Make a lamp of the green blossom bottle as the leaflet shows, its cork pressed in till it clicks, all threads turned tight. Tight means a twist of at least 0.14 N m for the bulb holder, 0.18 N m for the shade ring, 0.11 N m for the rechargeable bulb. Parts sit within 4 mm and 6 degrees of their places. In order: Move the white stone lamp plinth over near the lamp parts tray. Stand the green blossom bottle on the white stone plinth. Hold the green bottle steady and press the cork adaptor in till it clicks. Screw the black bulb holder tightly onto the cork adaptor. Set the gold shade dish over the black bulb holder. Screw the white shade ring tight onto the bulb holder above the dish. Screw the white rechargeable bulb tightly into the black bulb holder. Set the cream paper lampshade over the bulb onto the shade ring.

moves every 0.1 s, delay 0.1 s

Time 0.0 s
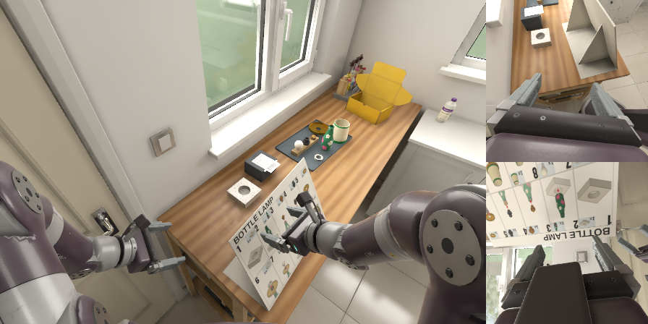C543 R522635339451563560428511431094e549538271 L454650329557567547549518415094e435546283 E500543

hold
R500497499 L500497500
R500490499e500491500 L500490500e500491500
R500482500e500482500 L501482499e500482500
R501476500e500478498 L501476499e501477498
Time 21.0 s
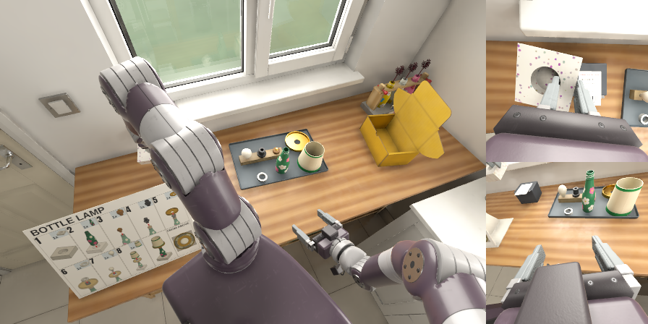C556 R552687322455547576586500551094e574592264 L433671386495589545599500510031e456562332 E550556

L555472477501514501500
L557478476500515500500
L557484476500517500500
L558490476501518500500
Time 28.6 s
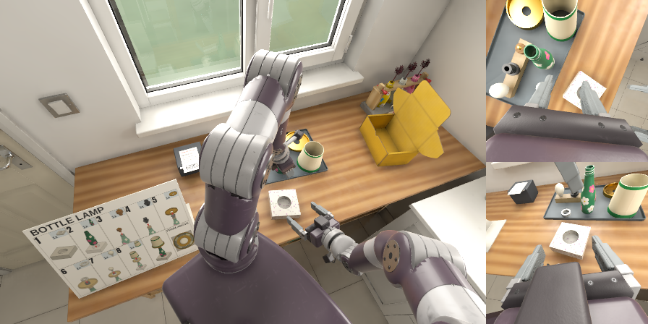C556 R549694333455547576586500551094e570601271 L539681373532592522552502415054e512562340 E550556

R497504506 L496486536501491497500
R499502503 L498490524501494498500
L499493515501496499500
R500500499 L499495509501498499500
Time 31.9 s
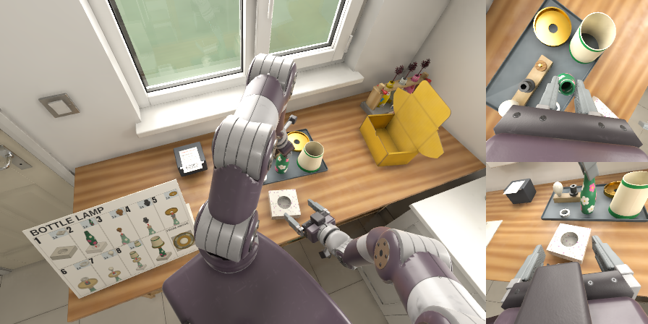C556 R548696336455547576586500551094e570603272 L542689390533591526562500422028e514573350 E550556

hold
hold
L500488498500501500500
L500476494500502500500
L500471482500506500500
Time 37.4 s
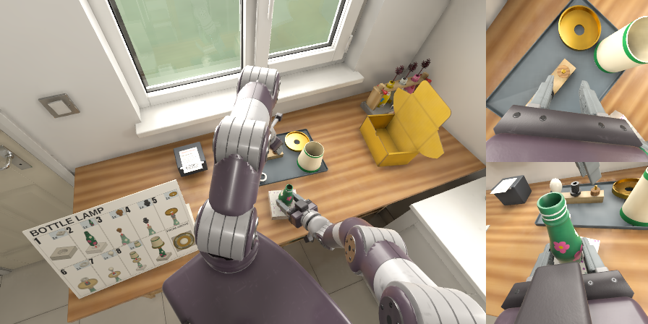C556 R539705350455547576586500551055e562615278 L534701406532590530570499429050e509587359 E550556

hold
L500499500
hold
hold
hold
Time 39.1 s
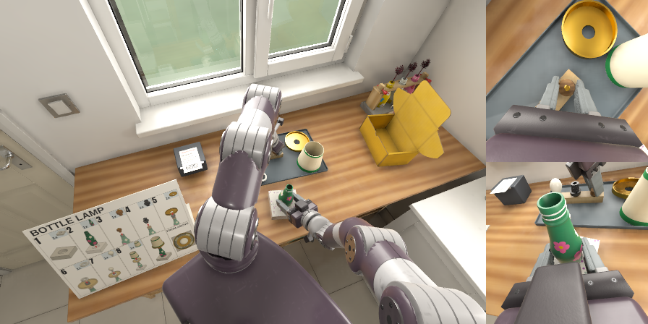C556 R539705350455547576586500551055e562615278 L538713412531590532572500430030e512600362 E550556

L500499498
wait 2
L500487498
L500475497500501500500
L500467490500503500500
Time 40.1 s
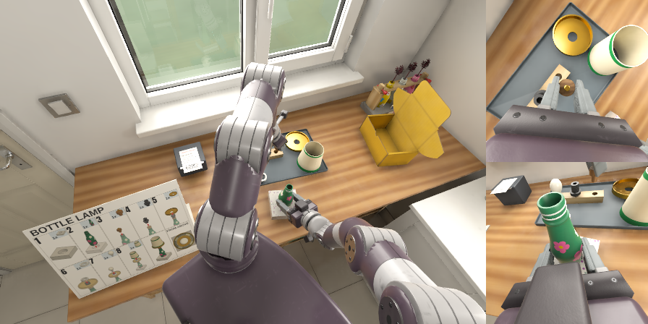C556 R539705350455547576586500551055e562615278 L538692400534589529564501423030e510577355 E550556

L500463451499514500500
L501466449499515500500
L501469447499516500500
L500472445499516500500
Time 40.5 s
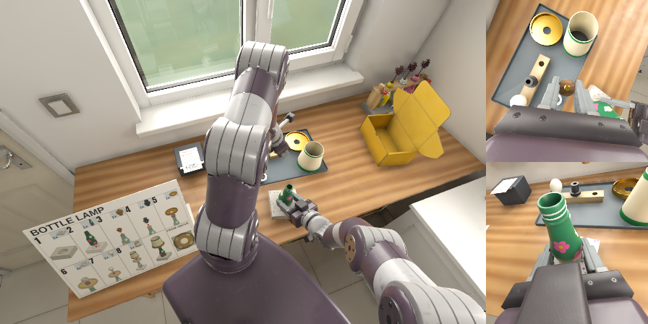C556 R539705351455547576586500551055e562615279 L538677379539589522546502411030e508560342 E550556

L500476443498517500500
L500481443498517500500
L500486445499517500500
L500493453499515499500
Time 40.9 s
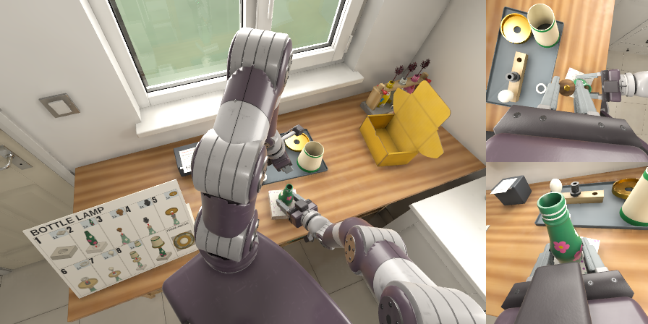C556 R539705351455547576586500551055e562615279 L538668356543590512523501403030e506550329 E550556

L500499463499511499500
L500503475499507500500
L500506485499505500500
L500506491
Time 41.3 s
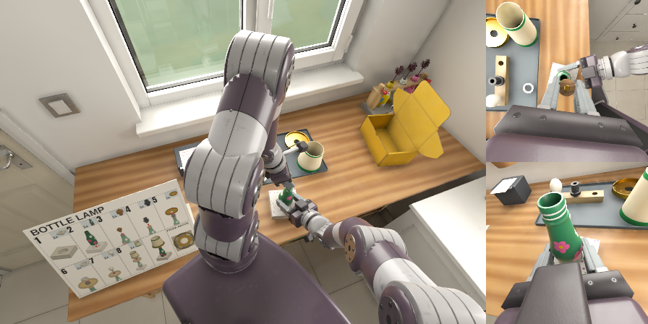C556 R539705351455547576586500551055e562615279 L538669345544589505511500401030e506550326 E550556

L500505495500501500500
hold
hold
hold
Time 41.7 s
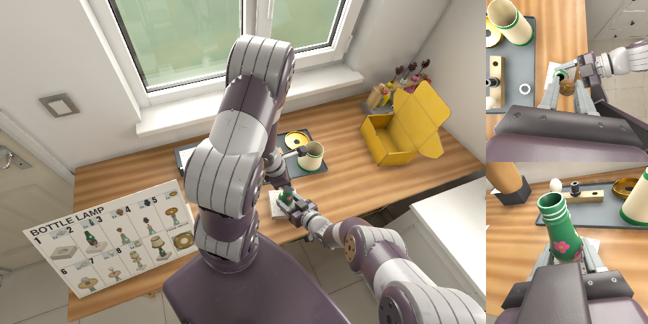C556 R539705351455547576586500551055e562615279 L538671344544589504510500401030e506552327 E550556

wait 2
L504501503
L508503507
L509505508
L507506506
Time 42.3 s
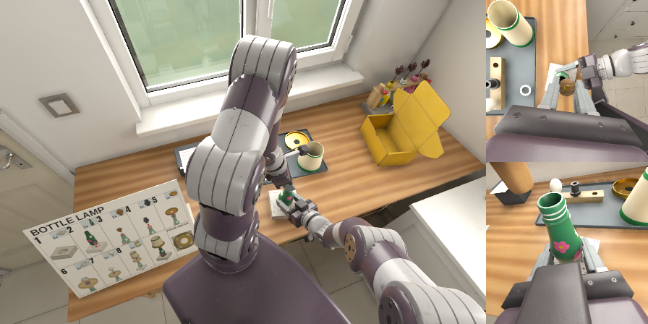C556 R539705351455547576586500551055e562615279 L541672347544590504510500400030e509553329 E550556

L504508503
L501509499
L499505498
hold
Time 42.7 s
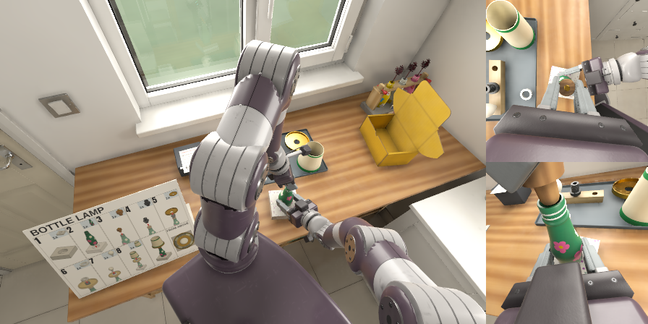C556 R539705351455547576586500551055e562615279 L542676347544589504510500401030e510557331 E550556

hold
hold
L500504499
L500509499
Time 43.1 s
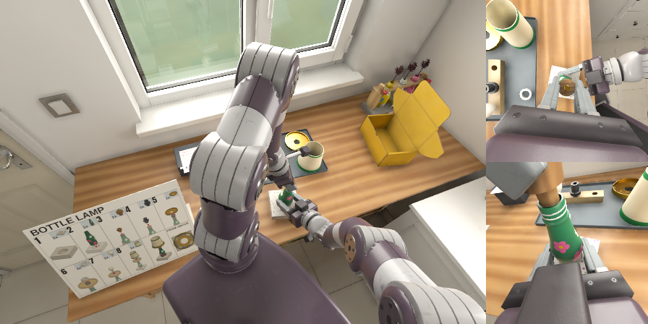C556 R539705351455547576586500551055e562615279 L542677348544589504510500400030e510558331 E550556

L500510498
L500509498
L499506498
L499505499
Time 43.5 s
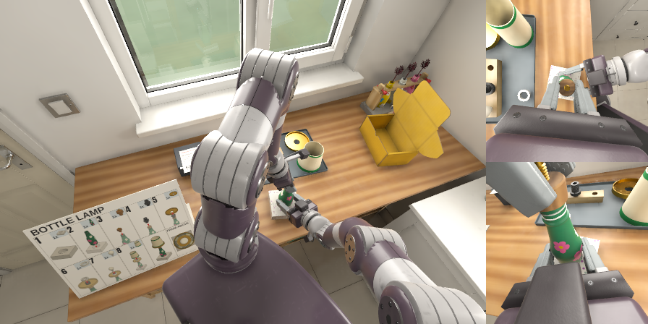C556 R539706351455547576586500551055e562615279 L542680348545589505510500401030e510560333 E550556

L500503499
L500500499
L499497499
L499496498
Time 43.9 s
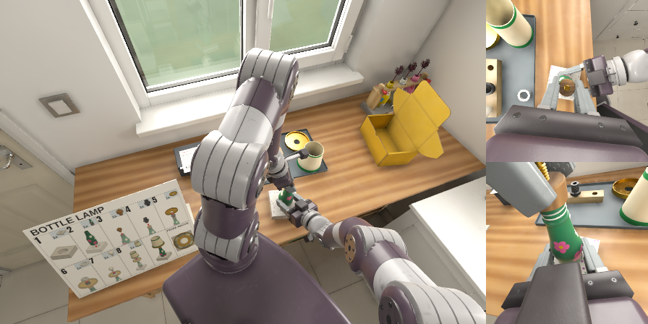C556 R539705351455547576586500551055e562615279 L542679348545589504510500401030e510560332 E550556

L500495498
hold
hold
hold
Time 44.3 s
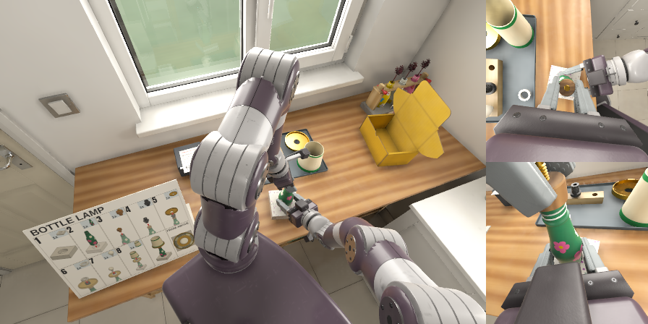C556 R539705351455546576586500551055e563615279 L542679348544589505510500401030e510559332 E550556

L500499499
hold
hold
hold
L500499498
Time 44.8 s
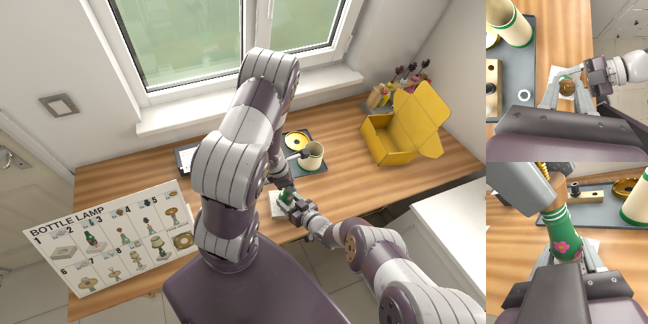C556 R539705351455547576586501551055e563615279 L542679348544589504510500401030e510560332 E550556

hold
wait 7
L500499498500500500515
hold
hold
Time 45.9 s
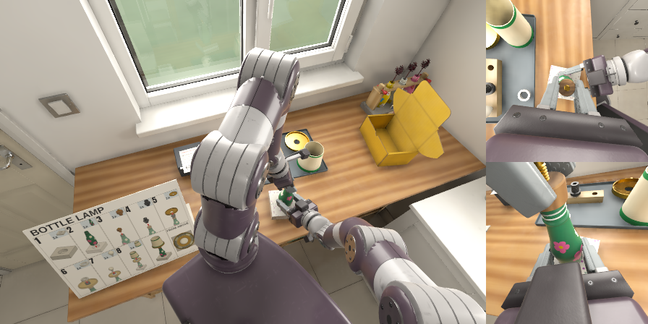C556 R539706351455547576586500551055e562615279 L542679348544590504510500401045e510560332 E550556

hold
L499493499
L499479499
L497473503
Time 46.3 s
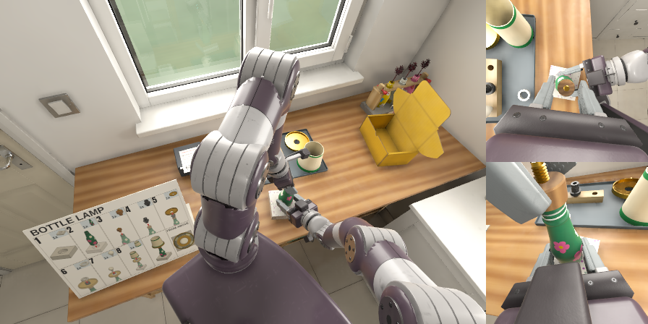C556 R539706351455547576586500551055e562615279 L542677348544590504510500401045e510556331 E550556

L494479513500498502500
L490489526500496504500
L487499540502494504500
L483506549505493504500
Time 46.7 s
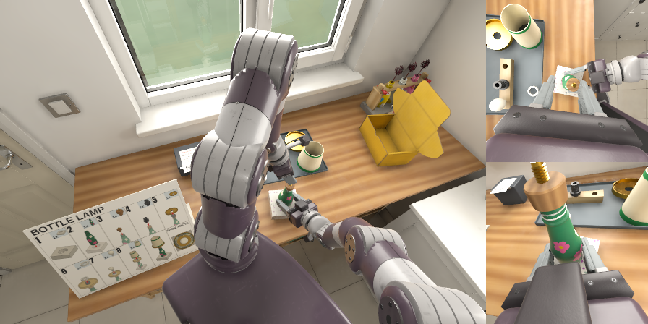C556 R539705351455547576586500551055e562615279 L539670357541591507514501401045e507552334 E550556

L482511553508494504500
L481516554508497504500
L481520552504499505500
L483521545499501507500
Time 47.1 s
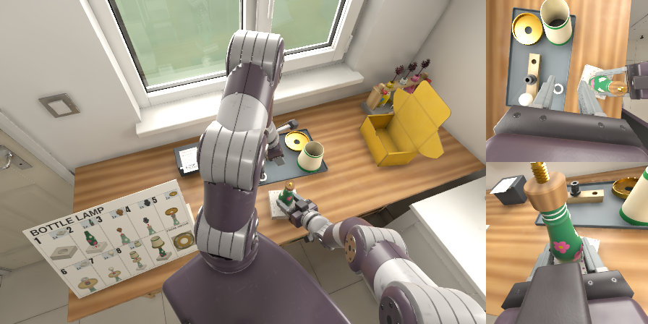C556 R539705351455547576586500551055e562615279 L531676380535592516520510403045e504560346 E550556

L487519534494502509500
L489517525491502510500
L489517522491502511500
L486521524493501515500
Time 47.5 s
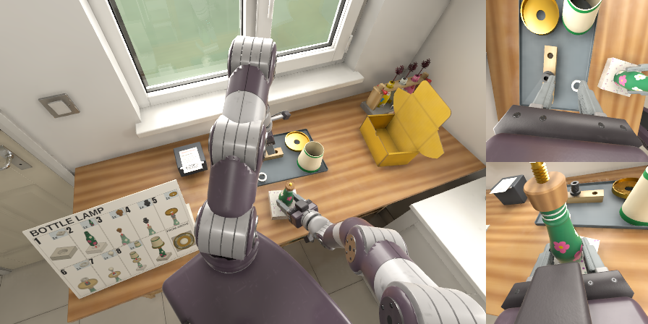C556 R539705350455547576586500551055e563615278 L525685395523597505516501401045e505571357 E550556

L485524524496501518500
L489521519499501514500
L494517512501501508500
L497512505502501504500
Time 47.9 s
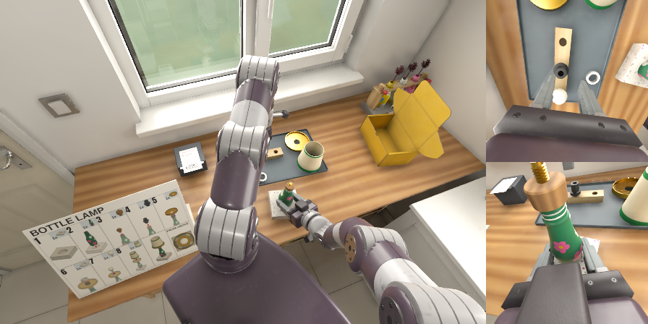C556 R539705350455547576586500551055e562615278 L520696405502600499514499401045e509584362 E550556

L499507500
L500503498501500501500
hold
L500499499
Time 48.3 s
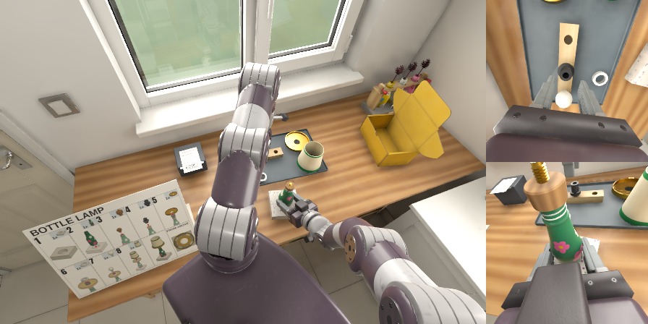C556 R539705350455547576586500551055e562615278 L520698406500600500514500401045e509586363 E550556

hold
hold
L501508500
L502517501
L502521501
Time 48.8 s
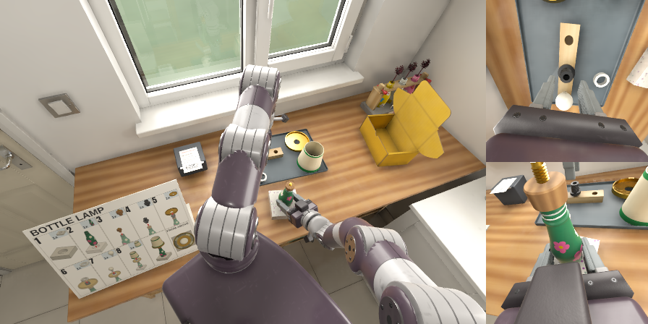C556 R539705350455547576586500551055e562615278 L520702406500600500514500401045e510590364 E550556

L501520500
L501517499
L500512498
L500505498
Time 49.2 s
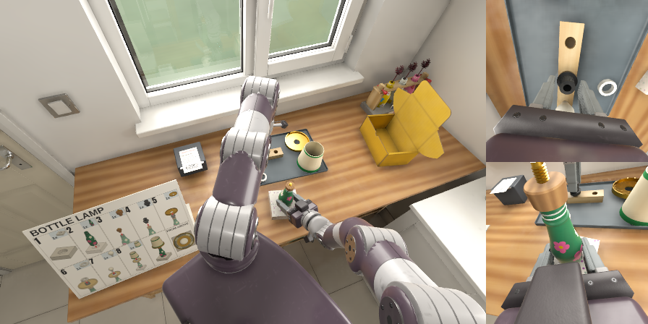C556 R539705350455547576586500551055e562615278 L520710406500600500514500401045e510597365 E550556

hold
L500499499
L500499499500500500476
hold
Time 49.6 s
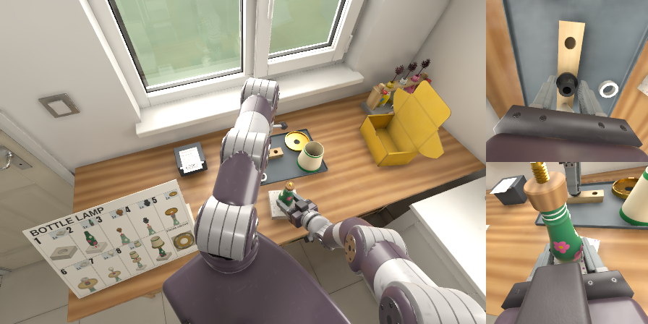C556 R539705350455547576586500551055e562615278 L520711407500600500514500401030e510598365 E550556

hold
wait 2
L499498499500500500493
hold
hold
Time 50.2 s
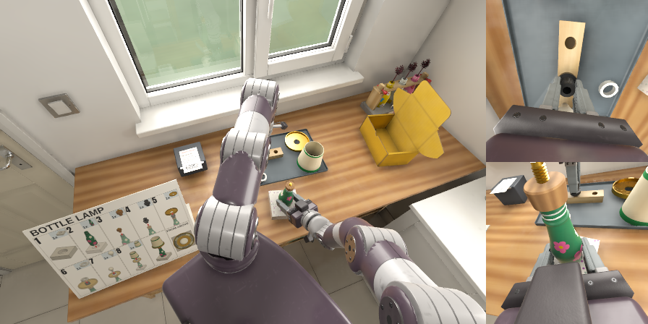C556 R539705350455547576586500551055e562615278 L520710407500600500514500401027e510598365 E550556

L500499498
L500497498
L500486499
L501474497500499499500
L503466489500496497500
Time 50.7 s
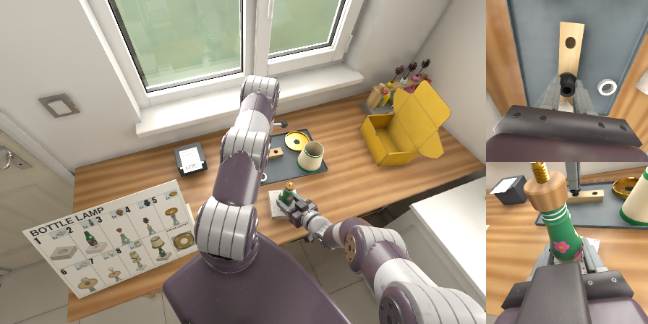C556 R539706350455547576586500551055e562615278 L521703406501600501515500401027e510592364 E550556

L507462482499494494500
L511463477501492487500
L513467475504491481500
L512468475506490480500
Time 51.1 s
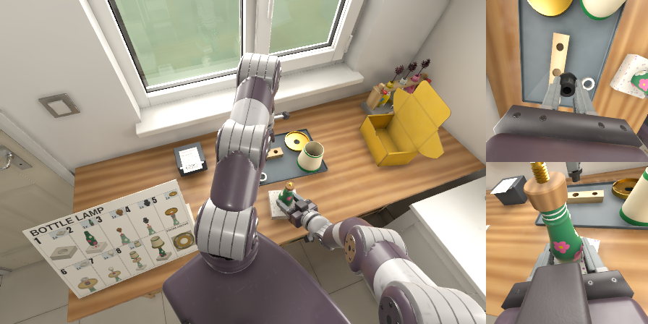C556 R539705350455547576586500551055e562615278 L525690398518598505526500403027e507574359 E550556

L511468476508489484500
L510468474509488488500
L510467467504487491500
L511466459497487494500
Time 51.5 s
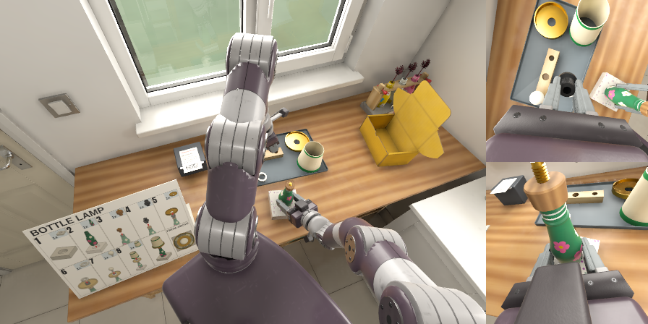C556 R539705351455547576586500551055e563615279 L530674384535592521546502411027e504559347 E550556

L513469454489489498500
L513475454482491502500
L511481455479493507500
L508485454483495514500
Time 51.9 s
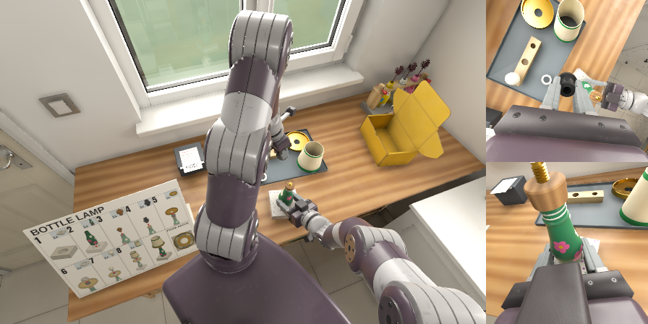C556 R539705351455547576586500551055e562615279 L535664368529595505557487419027e508546336 E550556

L506487454489496519500
L506490459495497518500
L506494465501499515500
L505500474503500510500
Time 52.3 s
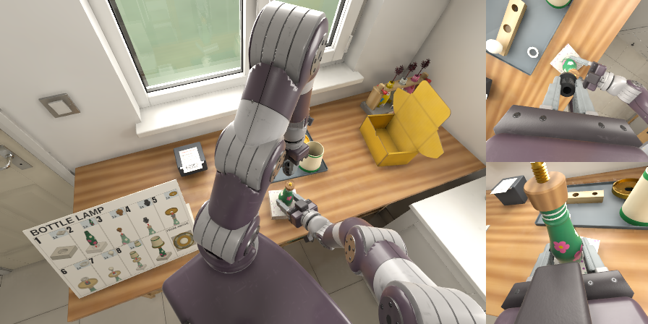C556 R539705351455547576586500551055e562615279 L538660351505600498563496422027e517541325 E550556

L504504483
L502506490500500501500
L500506495500500501500
L500504497
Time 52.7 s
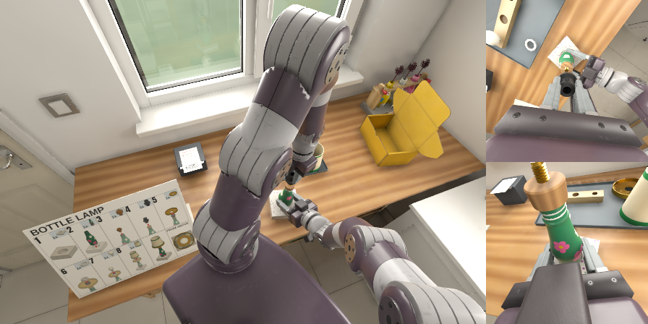C556 R539705351455547576586500551055e562615279 L539663346500600499563500422027e521542324 E550556

hold
hold
hold
hold
L502503502
